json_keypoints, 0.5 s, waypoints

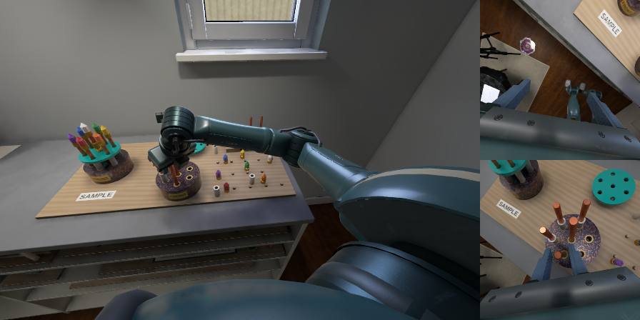R 533 -59 145, 50 18 -85, 33 -94 -1, 31. L 466 368 297, 0 0 -100, 0 -100 0, 110. Base. Head -32 40. Camera 101 -44 490, 65 -40 -65, -52 -85 0
{"right": {"points": [473.1, -81.1, 247.3, 524.2, -34.8, 145.7, 541.2, -83.3, 145.2]}, "left": {"points": [466.3, 367.5, 416.6, 466.5, 302.6, 296.6, 466.3, 432.6, 296.6]}, "base": [0.0, 0.0, 0.000], "head": [-0.552, 0.704]}

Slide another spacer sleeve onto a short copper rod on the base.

{"right": {"points": [485.4, -94.9, 316.2, 536.8, -50.2, 214.2, 552.9, -99.0, 213.9]}, "left": {"points": [466.3, 367.6, 416.4, 466.5, 302.6, 296.3, 466.3, 432.6, 296.4]}}
